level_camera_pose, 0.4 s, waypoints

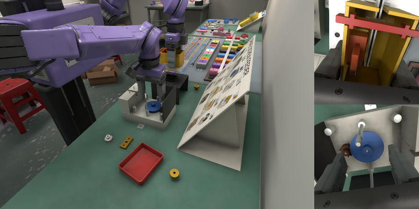R -36 361 538, 0 100 0, -90 0 43, 68. L 61 297 695, 0 100 0, 43 0 90, 64. Base. Camera 1244, -3 60 80, 100 5 0
R491590384500600500410500543068 L515574424500600500543500590064 B500500500

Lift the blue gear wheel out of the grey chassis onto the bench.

R491591384500600500410500543034 L515574424500600500543500590054
